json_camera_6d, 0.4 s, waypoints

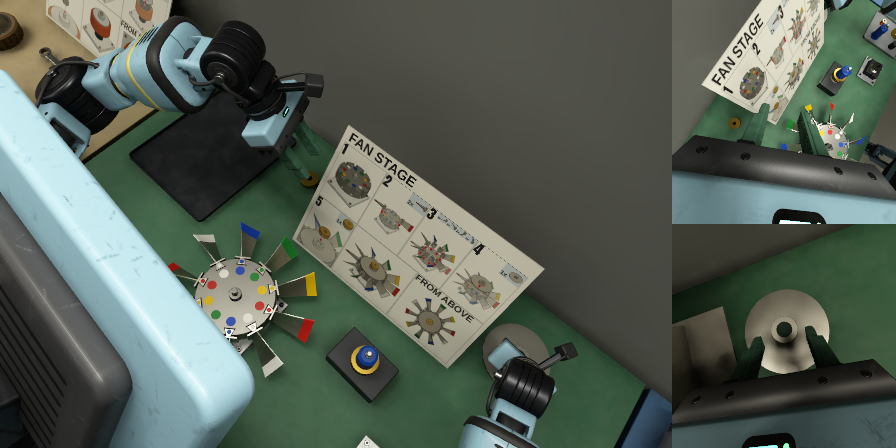R 358 265 946, 32 5 94, 69 67 -27, 58. L -47 -104 793, 43 57 70, -36 82 -44, 40. Base. Camera 1828, 9 -45 -89
{"right": {"position": [0.358, 0.265, 0.946], "rotation": [0.650, -0.738, -0.180, 0.687, 0.672, -0.274], "gripper": 0.058}, "left": {"position": [-0.047, -0.104, 0.793], "rotation": [0.827, 0.060, -0.558, -0.359, 0.821, -0.443], "gripper": 0.040}, "base": [0.000, 0.000, 0.000]}

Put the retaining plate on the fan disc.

{"right": {"position": [0.369, 0.266, 0.977], "rotation": [0.651, -0.734, -0.193, 0.686, 0.678, -0.264], "gripper": 0.058}, "left": {"position": [-0.047, -0.104, 0.793], "rotation": [0.827, 0.060, -0.558, -0.359, 0.821, -0.444], "gripper": 0.040}, "base": [0.000, 0.000, 0.000]}
